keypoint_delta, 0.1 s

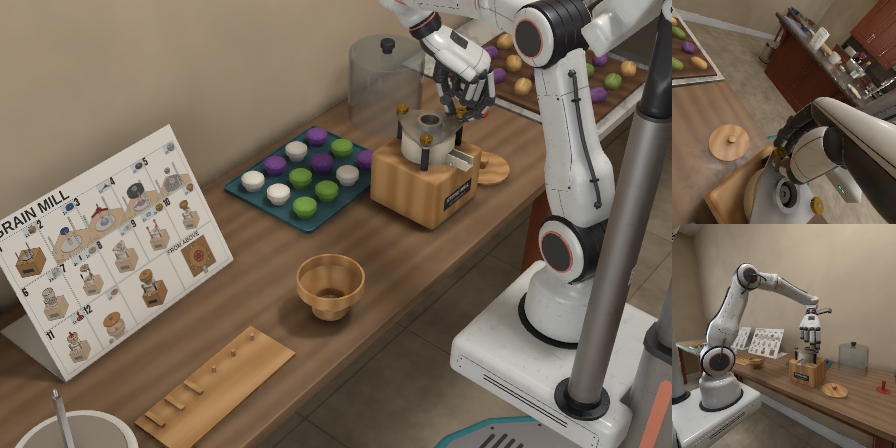R 267 1057 1678, 0 100 -1, 96 -1 -27, 15, tips 20 48 176, 34 85 178, 8 85 177, -14 58 83, -31 58 75. Base. Camera 1275, 1 63 78, 100 -1 0

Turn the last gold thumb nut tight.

R501500501511499498486499501t501500500i500500500m500500500r500500502l501499502 B500500500
